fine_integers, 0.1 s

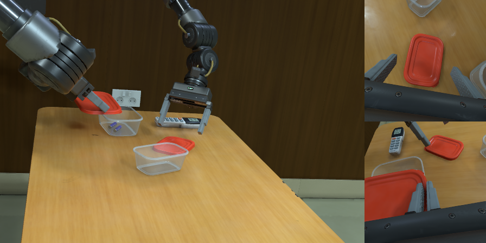R 298 209 94, 61 47 -64, 61 -79 1, 8. L 503 288 58, -6 -61 -79, -99 11 0, 110. Camera 825 -1073 474, -22 94 -28, 96 26 11
29826,20913,9393,-24822,-8546,-11643,759,50307,28786,5758,17298,-19248,5950,11000

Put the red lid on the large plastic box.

32149,22850,9115,-24961,-8793,-11826,612,50304,28787,5747,17297,-19250,5952,11000
